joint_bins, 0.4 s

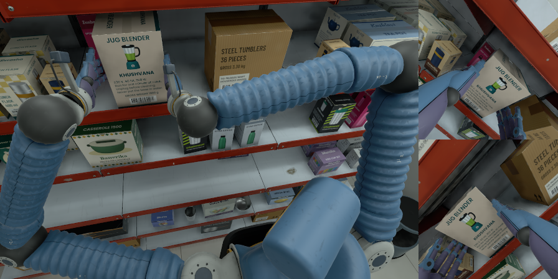R joints 152 5 -91 107 -110 71 12, 446 352 814, 51 85 -12, 82 -53 -21, 31, tips 62 120 84, 26 160 112, 4 172 118, -19 163 113. L joints 91 70 -17 121 90 -87 127, 444 363 848, 51 -85 -14, -81 -52 25, 31, tips 62 -120 84, 27 -161 111, 5 -172 117, -18 -163 112. Torso joints 430. Camera -85 280 1182, 62 -15 -77, -20 -98 3

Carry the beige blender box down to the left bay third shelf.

127 128 129 128 129 127 127 35 128 128 128 129 128 128 128 128 128 128 128 128 130 128 127 127 130 125 128 36 128 128 128 128 128 128 128 128 128 128 128 128 128
